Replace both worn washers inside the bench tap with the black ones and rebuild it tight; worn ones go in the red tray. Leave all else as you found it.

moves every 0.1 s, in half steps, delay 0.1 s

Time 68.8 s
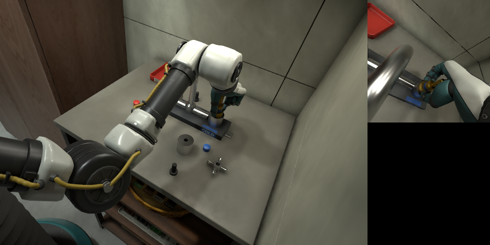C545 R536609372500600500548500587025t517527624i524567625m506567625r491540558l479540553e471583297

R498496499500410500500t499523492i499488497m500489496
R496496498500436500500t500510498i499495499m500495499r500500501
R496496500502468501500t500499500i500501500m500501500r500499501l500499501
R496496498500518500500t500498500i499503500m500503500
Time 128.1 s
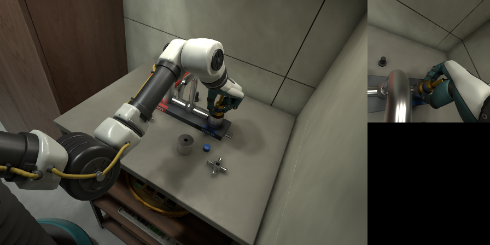C545 R536608372500600501590500543026t514526624i523567625m506567625r491540559l479539554e464588304

R497496501497604501500
R497496501498602499500r499501499l500501499
R496496500498596499500t503518495i499491498m500491497
R496494500498568499500t501507498i500497499m500496499r500501500
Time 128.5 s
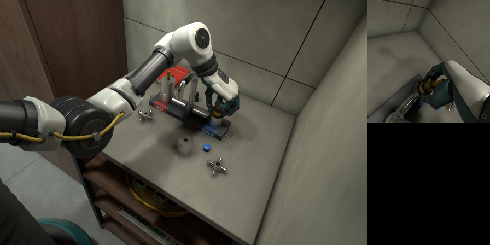C545 R536608373500600501596500472026t514526624i524567625m506567625r490541557l479541552e458582320

Rt500499500i500501500m500501500r501499500l500499501
R496496498499476502500t500497500i500503500m500503500
R496496498499432502500t501497500i500504500m500503500
R497498497500408500500
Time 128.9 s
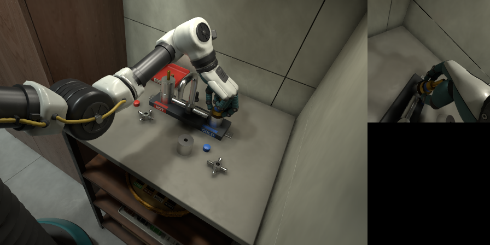C545 R536608373500600500594500465031t514524624i524570625m506570625r491541557l478540552e457576326

R497496497500402500500r500500501
R496496498500398500500m500501500r500499502l501499502
R498496499502396501500t501500500r499501505l501498503
R498496499502396501500r499500504l500499505
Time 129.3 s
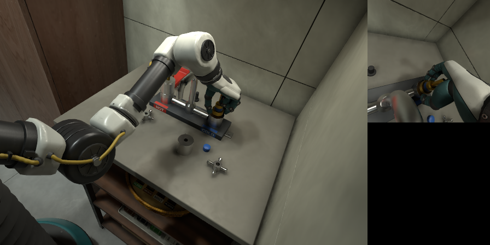C545 R536608372500600499594500534035t514522624i524572625m506571625r491540559l479539554e460587311

R498496499502398501500r500499504l500500504
R498496499500396500500r500499503
R498496499499396502500l501500502
R498494499501400503500r500500502
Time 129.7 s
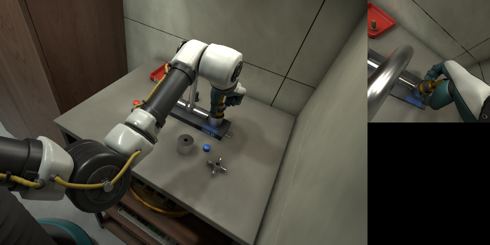C545 R536609372501600499547500588035t515522624i524572625m506572625r490539564l479539558e470584298

R498494499501404503500l500500501
R499494497504422502500t500504500i500495500m500495500r500501502
R496494498502456501500
R496496498500484500500i500495500m501495500
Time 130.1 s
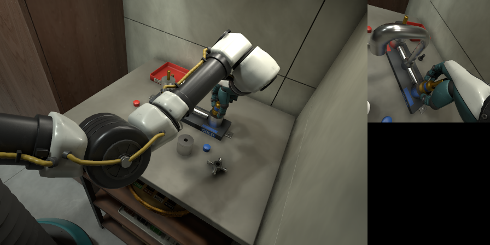C545 R536608373500600500489500599031t515523624i524569625m506569625r490540566l479539560e477573302

Ri499498500m500499500
Rt501512498i499494499m500495498r500500498l500501498
Rt502521494i498490497m500491496r500500497l501500497
Rt502524493i498489497m500489496l501501497
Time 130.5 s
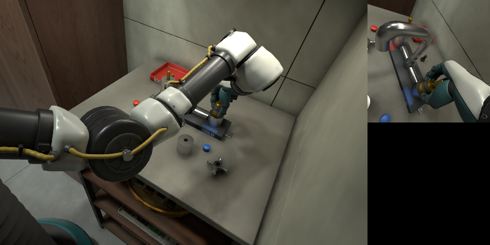C545 R536608373500600500486500599027t515525624i524568626m506567625r490540565l478539558e478571304

R496496498500506500500t502524492i498487496m500488495r500500497l501501497
R496496498500536500500m499488496r500500497
R496496498500568500500l500500498
R495496498501588498500r500500497l500500498
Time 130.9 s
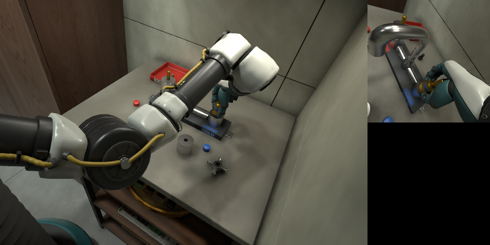C545 R536609372500600500501500600026t514526624i524567625m506566625r491540561l479540555e477573302

R496496498501596498500
R496496500500600500500t503523493r499500497l500501498
R496496500500602500500
R496496500500602500500
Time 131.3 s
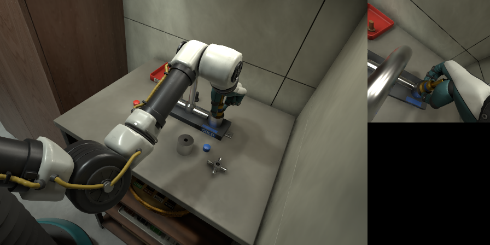C545 R536609372500600500564500577026t515526624i524567625m505567625r490540558l479541553e470585298

R496496500500604500500r500501499l500501499
R496496500500604500500
R496496500497604501500
R497496501497604501500r500501499l500500499
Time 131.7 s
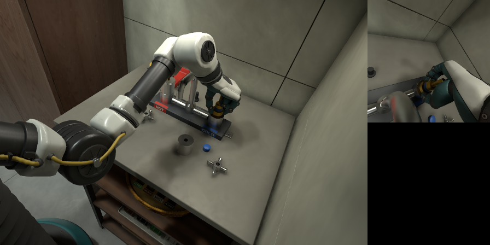C545 R536609372500600501599500515026t515526624i524567625m505567625r490541557l478542552e460587310

R497496501497602501500
R496494500498580499500t501512497i499493498m500494498
R496494500498544499500t500501500i500501500m500501500r500499501l500500501
R496496498500498500500t500498500i500502500m500502500
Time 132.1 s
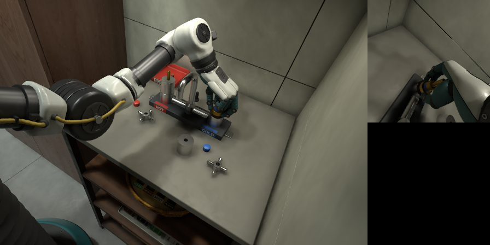C545 R536609373501600500589500454027t514526624i524568625m505567626r490542556l478542551e457576326

R496496498499450502500t501496500i500504500m500504500
R497496497499416502500i500503500
R497496497500402500500
R496496498502398501500m500501500r500500502l500500501
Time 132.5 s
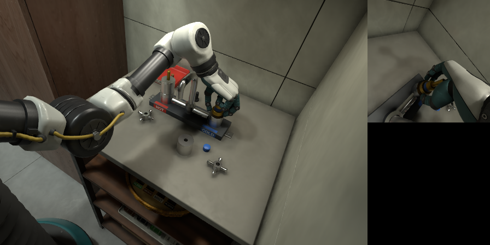C545 R536608373500600500600500490034t515522624i524572625m505571626r490541558l478542552e458581321

R496496498502396501500m501501500l501498505
R498496499500396500500r500501505
R498496499500396500500r500500504l500499502
R498496499502396501500r500500502l500500502
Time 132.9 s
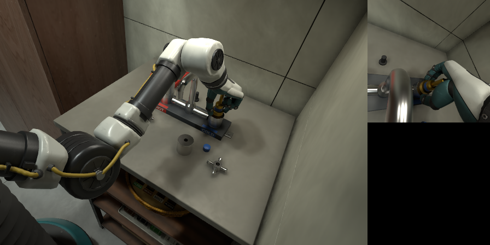C545 R536609372500600499580500560036t515521624i524572625m506572626r490541561l478540556e464587304

R498496499502398501500r500500502
R498496499502398501500r500500502
R498494499501402503500l500500502
R498494499501412503500t500505500i500495500m500494500r500499502l501499502
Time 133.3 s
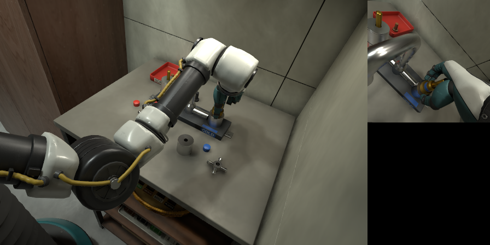C545 R536609372501600499520501598036t515521624i524572625m506572626r490541564l478540558e473581297

R498494499502442501500
R496494498502474501500i500495500m500494500r500500501
Rt500501500i500499500m500499499
R497496497500508500500t501510498i499495499m500495498r500500499l500500499
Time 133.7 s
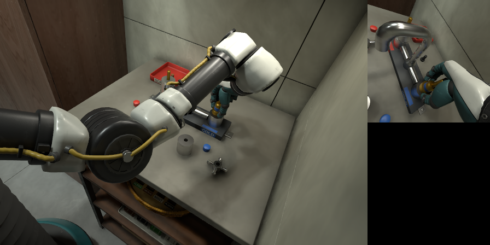C545 R536608373500600500486500599029t515524624i524568626m506567626r490540566l479539560e478571303

R497496497498540499500t502520495i499491498m500491496r500500497l500500497
R496496498498570499500t502524492i498488496m499488495l501500497
R496496498500590500500t502522493r500500497
R496496498501596498500t502523493i498487496m499486495r500500497l501501497
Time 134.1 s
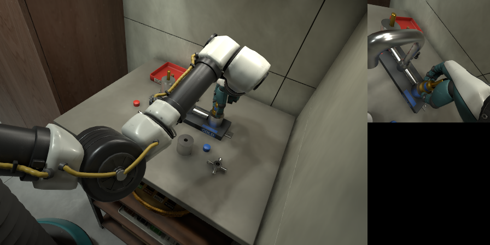C545 R536609372500600499519501598026t515526624i524567625m506567625r490540563l479539557e476577299

R496496500501600498500
R496496500500602500500r500500497l500500498
R496496500500602500500r500500497l500500498
R496496500500602500500
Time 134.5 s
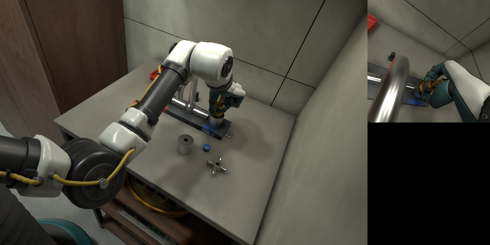C545 R536609372500600500578500563025t515526624i524567625m505567625r491540560l479539554e467586300

R496496498498604499500
R496496498497604501500r499501498l500501499
R496496500497604501500
R497496501498600499500t502522493m500488496
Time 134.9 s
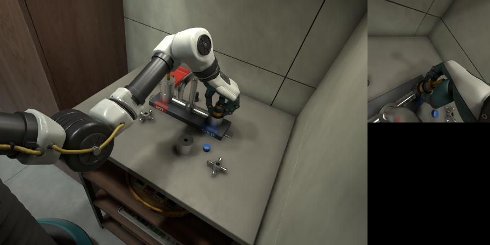C545 R536609373500600500600500494025t515526624i524567625m505566625r490540557l479540552e459585315

R496494498498576499500t501511497i499494498m500494498r501500500
R496494498500542500500t501500500i500501500m500501500r501499501l500499501
R496496498500492500500t501498500i500503500m500502500
R496496498500444500500t500496500i500504500m500504500
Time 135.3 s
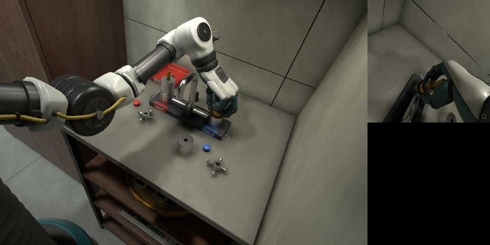C545 R536609373500600500588500452028t514525624i524568625m505568626r491540558l478540552e458575327

R497496497500414500500t500497500i500503500
R497496497500402500500
R496496498500398500500m500502500r499500503l501500502
R498496499500396500500l501499503
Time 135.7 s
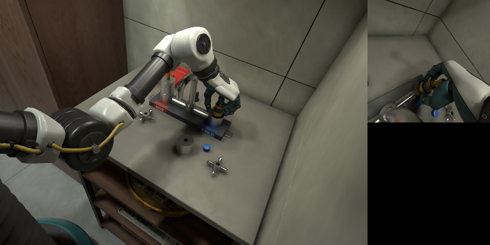C545 R536609372500600500599500511035t514522624i524571625m505571626r491540558l478540553e458585316

R498496499500396500500m501501499l500499505
R498496499502396501500r500501504
R496496498502396501500m501500500l500501503
R498496499501398503500r500501503l501500502
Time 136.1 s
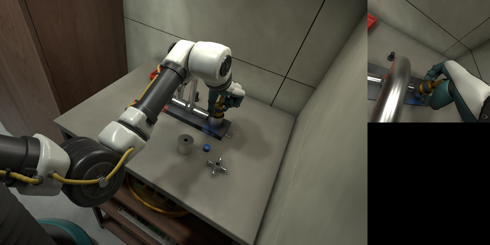C545 R536609372500600499566500575035t514521624i524571625m506572625r490540563l478539558e466587301

R498494499501400503500r500500502
R498494499502402501500r500500502l500500501
R498494499502414501500t501505500i500495500m500495500
R498494499502446501500
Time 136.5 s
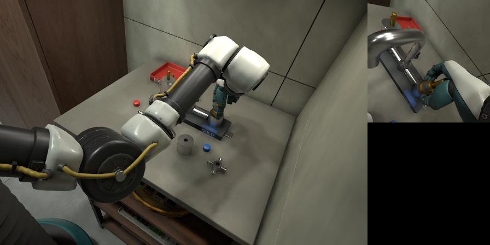C545 R536609372500600500503500600035t514522624i524571625m507572625r490540566l479539560e476577299

R496494498502476501500i500495500m500494500
Rt500502500i499499500m500499500
Rt500511498i499496499m500496498r500500498l501500498
Rt501520494i498491497m499491496r500500497l501500497
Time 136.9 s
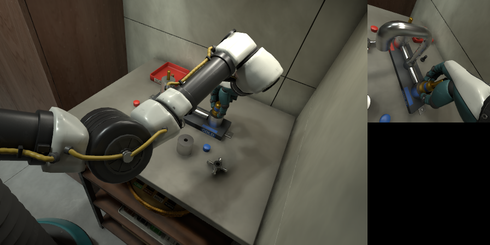C545 R536609373500600500485499599029t515524625i524568626m506568626r490540566l478539560e478571303

Rt502524492i499489496m499489495
Rt502522493r500500497l501500497
R498496499498526499500t502523493i498488497m500488496r500500497
R498496499498560499500l500500498
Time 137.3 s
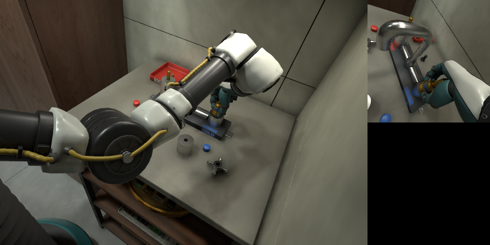C545 R536609372500600500487500599025t515527624i524567625m506567625r490540562l479539556e478571303

R496496498500584500500i498488497r500500497l500500498
R496496498501594498500
R496496500500598500500r500501497l500501498
R496496500500602500500
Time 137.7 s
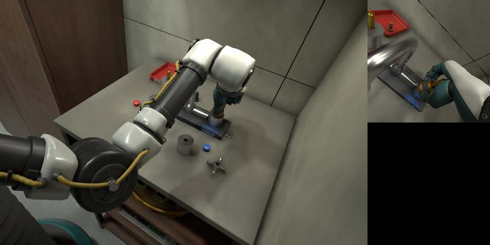C545 R536609372500600500544500590025t515527624i524567625m506567625r490540559l479539554e473581297

R496496500500602500500
R496496500500604500500r499501498l500501498
R498496499498606499500
R498496499498606499500
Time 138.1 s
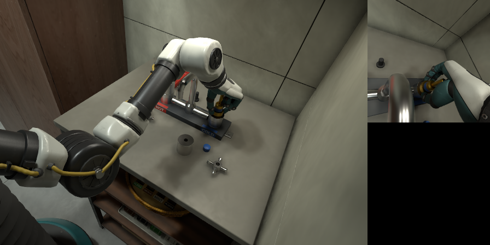C545 R536609373499600501593500538025t515527624i524567625m506567625r490542557l478541552e463588305

R496496498498604499500r500502499l500501499
R498496499498600499500
R498496499498588499500t502515496i499492498m500492497r500501500
R496496498500554500500t500504499i500498499m500498499r500499500l500499501
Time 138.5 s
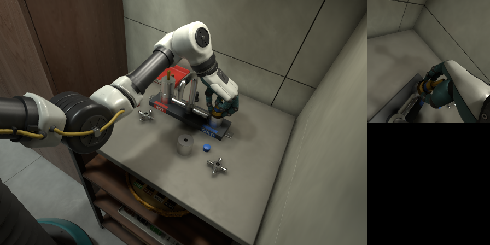C545 R536609373500600500594500467025t514526624i524566625m506567625r490543555l478542550e457580322

R496496498500514500500t500499500i500502500m500502500
R496496498500462500500t500497500i500504500m500503500r500499500
R496496498500424500500t500496500i500504500m500504500
R497496497500404500500t500497500m500502500
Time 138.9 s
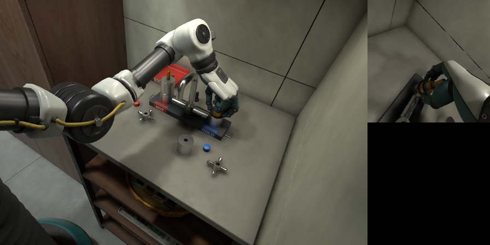C545 R536609373500600500595500469031t514524624i525570625m506570625r490542556l478541551e457577325

R497496497500400500500r500500501
R498496499500396500500i499500500r500498503l501499504
R498496499502396501500t501500500i499500500r500499506l501499503
R498494499502396501500r500499504l501499506
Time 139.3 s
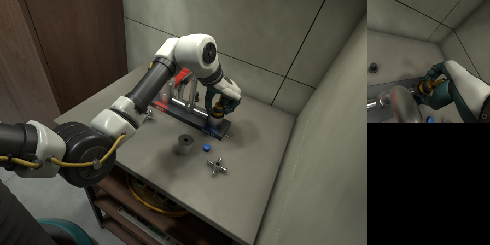C545 R536609372500600499592500539035t514522624i524572625m506572625r490541558l478540553e461587309

R496494498502396501500
R498494499502398501500r500500502l500500504
R498496499502398501500
R498496499502400501500r500500502
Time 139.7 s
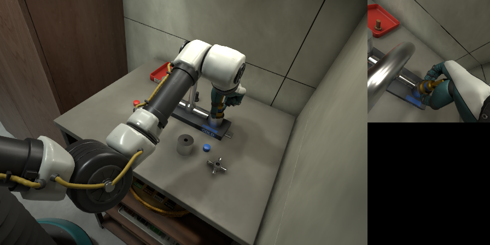C545 R536609372500600499542501591035t515522624i524572625m506572625r490540562l478539559e470584298

R498494499502406501500t500503500i500498500m500496500r500500503
R498492499502432501500t500505500i500496500m500495500r500500503
R498494499502466501500m500495500
R496496498t500499500i500496500m500496500
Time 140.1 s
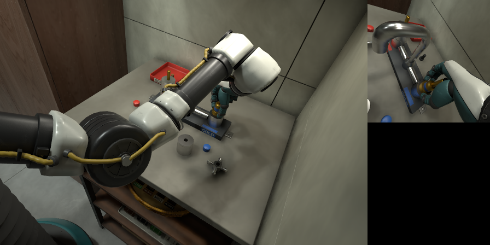C545 R536609373500600500488500599029t515524624i524569625m506568625r490540566l478540559e478572303

R496496498500500500500t500501500i499500500m500499500
R496496498500528500500t500512497i499496499m500495498r500500499l501500499
R497496497500562500500t501521494i499493498m500491496r500500497l501500497
R495496498500586500500t502525492i499490497m500489495
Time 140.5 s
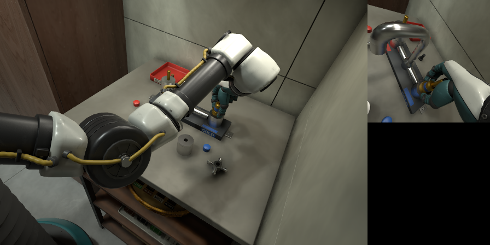C545 R536609373500600500498500600027t514525624i523568625m506567625r490540565l479540559e477573302

R496496498500596500500t503523493i499489497r500500497
R496496500500600500500m500487495r500500497l500500498
R496496500498600499500l501500498
R496496500498602499500i498489497r500500497l501501498
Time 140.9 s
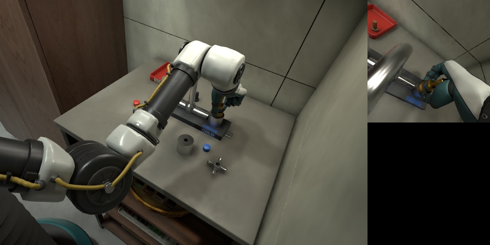C545 R536609372499600500561500579026t514527624i524568625m506567625r490540561l479540556e470584297

R496496500500604500500r500500497l500501498
R496496500500606500500
R497496501498606499500t504523493r500501498l500500498
R497496501498602499500
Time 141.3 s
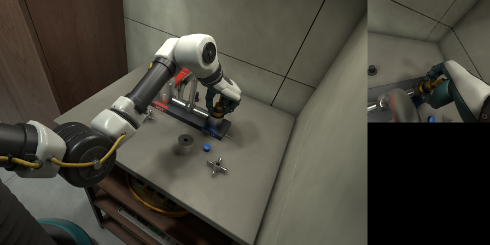C545 R536609372499600501598500518026t515527624i524567625m506567625r490540558l479541553e461587309

R497496501498600499500
R497494501498586499500t502514497i499493499m500493498
R497494501497554501500t500503500i500499500m500499500
R496494500499508502500t500498500i500502500m500502500l500500501
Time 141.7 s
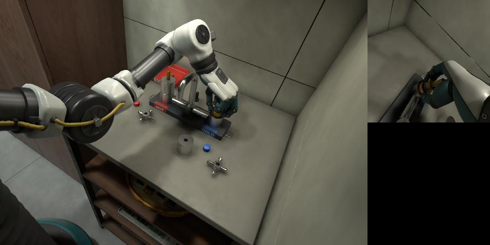C545 R536609373501600500589500455026t514526624i524567625m506567625r491541558l479540552e457577325

R496496498499458502500t501497500i500504500m500503500
R496496498500422500500
R496496498500404500500
R496496498500398500500i500499500r500499500
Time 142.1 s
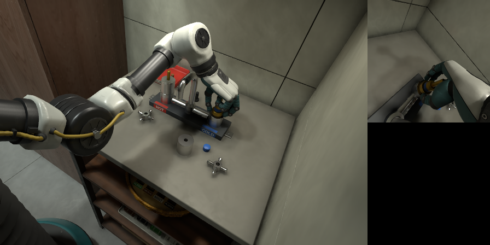C545 R536609373500600500599500487033t515523624i524571625m506570626r491541558l478540553e457581321

R498496499500398500500t500499500i500499500m500502500r500500502l500500501
R498496499500396500500i500500499r500500502l500500502
R496496498502396501500i500501500r500500502l501499502
R496496498502396501500r500498503l501498503
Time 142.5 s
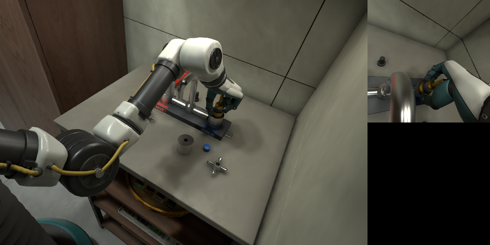C545 R536609373500600499582500557034t515522624i524570625m506572626r491541559l478540554e463587305

R499496497501398503500r500498503l501498503
R500494500501398503500r500500502
R498494499502402501500i500501500r500500502l500500502
R498494499502408501500t500505500i500496500m500494500r499501504l500501503
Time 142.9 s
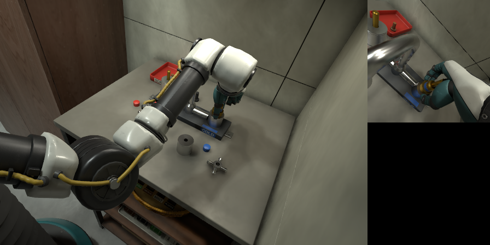C545 R536609373500600499524501597035t515522624i524571625m506572626r491539563l479538557e473581297

R498494499502436501500l500501502
R496494498502468501500t500505500i500495500m500494500
Rt500501500i500498500m500499499
Rt500509498i499497499m500495498r500500499l500500499
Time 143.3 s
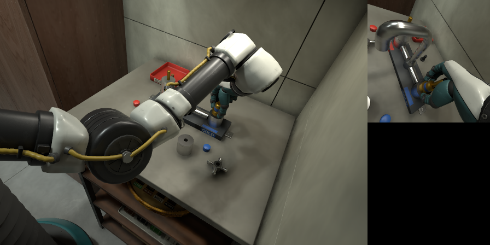C545 R536609373500600500485500599029t515524625i524568625m506568626r490540566l479539560e478571303

Rt501518495i499493498m500491496r500500497l500500497
Rt502525492i498489497m499487495
Rr500500497l501501497
R496494498500516500500i498489497m500487495r500500497l501501498
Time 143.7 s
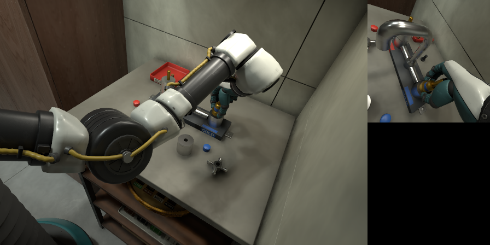C545 R536609372500600500486500599026t515527624i524567625m506567625r490540563l479539557e478571303

R498494499500550500500l501501498
R496494498500578500500r500500497l500500498
R496496498500592500500
R496496500500596500500r500501497l500500498
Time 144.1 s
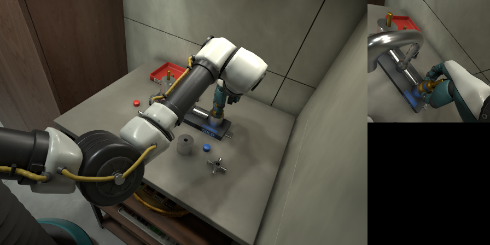C545 R536609372500600500523500597026t515527624i524567625m506567625r490540560l479540554e475578298

R496496500498602499500
R496496500498602499500r500501498l500501498
R496494500500604500500
R496494500500604500500
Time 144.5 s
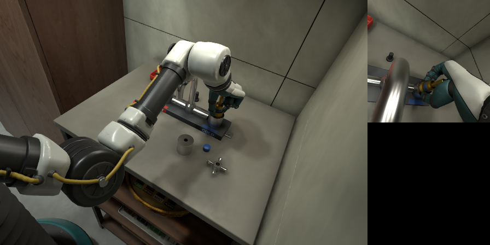C545 R536609372500600500581500558026t515527624i524567625m506567625r490541558l478541552e466587301

R496496500498604499500r500501499l500501499
R497496501498604499500
R497494501498602499500
R498494499497598501500t502519495i499491498m499489497r500501499
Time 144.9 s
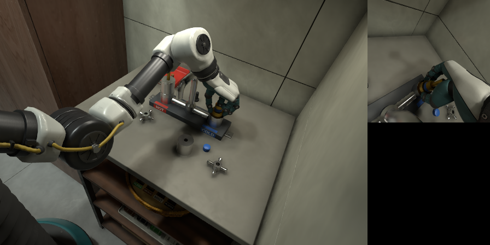C545 R536609373500600501599500490026t515526624i524567625m506567625r490542556l478542551e458585316

R496494498497568501500t501507499i500497500m500496499r500501500
Rt500499500i500501500m500501500r500499500
R496496498500476500500t500497500i500503500m501503500r500499501
R496496498500434500500t500497500i499504500m500504500
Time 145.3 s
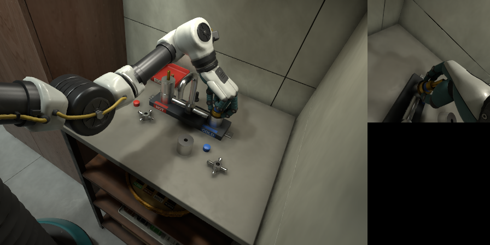C545 R536609373500600500589500454029t514525624i524568625m506569626r490542556l478542551e458575327

R497496497500408500500
R496496498500398500500i500501500
R496496498500398500500t501499500r500499502l501498502
R498496499502396501500r500500504l500499502
